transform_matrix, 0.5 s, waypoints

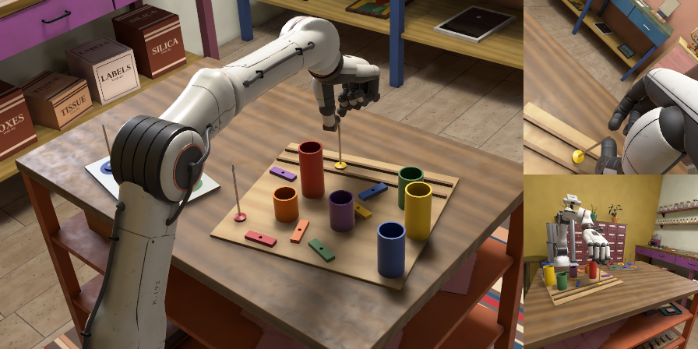R 791 63 122, 7 0 -100, 99 9 7, 3, tips 24 49 154, 25 85 156, 9 62 105, -14 57 94, -30 55 85. Base. Camera -312 -599 902, 64 51 -57, 57 -82 -10
matrix: -0.090 0.993 0.075 0.791 0.996 0.091 0.001 0.063 -0.005 0.075 -0.997 0.122; gripper: 0.003; thumb: 0.024 0.049 0.154; index: 0.025 0.085 0.156; middle: 0.009 0.062 0.105; ring: -0.014 0.057 0.094; little: -0.030 0.055 0.085
base: 0.000 0.000 0.000

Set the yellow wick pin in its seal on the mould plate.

matrix: -0.090 0.993 0.076 0.791 0.996 0.090 0.002 0.063 -0.005 0.076 -0.997 0.103; index: 0.026 0.085 0.156; middle: 0.009 0.062 0.106; little: -0.030 0.056 0.084
